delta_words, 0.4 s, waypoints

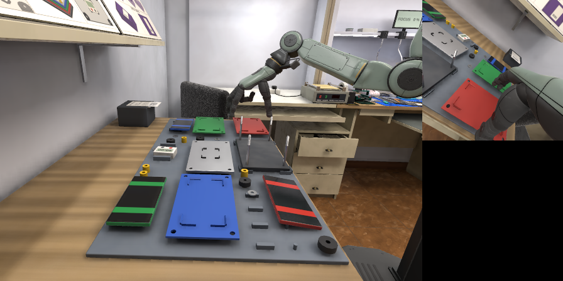R 146 212 849, 0 100 0, -100 0 1, 115, tips 19 -12 147, 30 124 149, 8 124 150, -13 49 80. Base. Camera 281, 1 36 93, 100 -3 0

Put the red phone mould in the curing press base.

R right 1 down 39 tipaway 0t500499500i500500500m500500500r500500500
